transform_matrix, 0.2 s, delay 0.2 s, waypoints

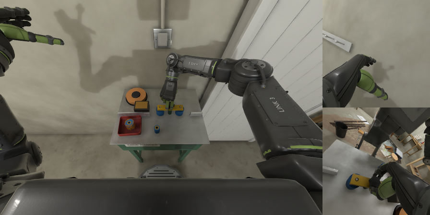R 456 -52 86, -1 -2 -100, -96 27 0, 30, tips 18 25 123, 24 70 125, 5 70 125, -10 43 56, -22 42 51. L 461 346 442, 88 -38 -30, -48 -77 -43, 96, tips 15 12 123, 21 -106 124, 4 -106 125, -13 -107 122, -28 -104 102. Base. Head 0 54. Camera 95 2 561, 58 0 -81, 0 -100 0
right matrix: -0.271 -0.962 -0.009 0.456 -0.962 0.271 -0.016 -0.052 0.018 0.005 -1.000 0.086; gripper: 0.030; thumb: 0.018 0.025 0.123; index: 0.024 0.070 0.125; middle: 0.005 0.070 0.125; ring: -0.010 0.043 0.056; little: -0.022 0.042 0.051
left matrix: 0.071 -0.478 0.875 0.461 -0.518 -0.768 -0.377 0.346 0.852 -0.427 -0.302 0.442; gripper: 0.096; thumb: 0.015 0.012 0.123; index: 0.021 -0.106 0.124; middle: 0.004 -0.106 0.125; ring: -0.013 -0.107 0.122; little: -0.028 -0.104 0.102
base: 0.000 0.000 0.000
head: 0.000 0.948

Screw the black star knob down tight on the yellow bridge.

right matrix: -0.925 -0.380 0.000 0.457 -0.380 0.925 -0.005 -0.053 0.002 -0.004 -1.000 0.087; gripper: 0.015; thumb: 0.020 0.060 0.108; index: 0.021 0.047 0.117; middle: 0.006 0.049 0.116; ring: -0.011 0.042 0.056; little: -0.021 0.041 0.051
left matrix: 0.071 -0.477 0.876 0.461 -0.519 -0.768 -0.376 0.346 0.852 -0.428 -0.302 0.443
